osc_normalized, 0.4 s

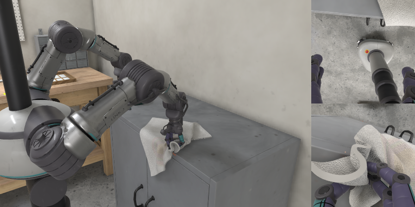R 409 -73 915, 4 1 -100, -35 94 -1, 0, tips 0 -7 95, 8 7 95, -8 1 97. L 342 171 1014, 0 0 -100, 0 -100 0, 83, tips 0 50 96, 8 -49 97, -8 -49 97. Camera -62 -667 1351, 52 78 -34, 83 -56 -1

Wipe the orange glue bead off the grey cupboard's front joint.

[0.000, 0.042, 0.005, 0.000, 0.000, 0.000, 1.00, 0.000, 0.000, 0.000, 0.000, 0.000, 0.000, 0.000, 0.000, 0.000, 0.000, 0.000, 0.000, 0.000, 0.000, 0.000, -1.00, 0.000, 0.000, 0.000, 0.000, 0.000, 0.000, 0.000, 0.000, 0.000]
